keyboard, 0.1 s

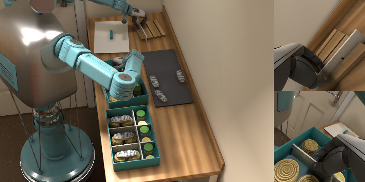R -107 1342 1434, -24 97 -6, -39 -4 92, 0, tips 16 38 125, 21 54 125, 4 53 125. L 20 1344 1876, 6 97 24, -95 13 -30, 15, tips 15 -32 124, 21 -62 125, 4 -61 125. Base. Camera 1386, 0 71 70, 100 0 0

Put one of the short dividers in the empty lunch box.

R> r2 z2 thumb 0 -1 0 index 0 2 0 middle 0 2 0 L> x6 index 0 1 0 middle 0 1 0
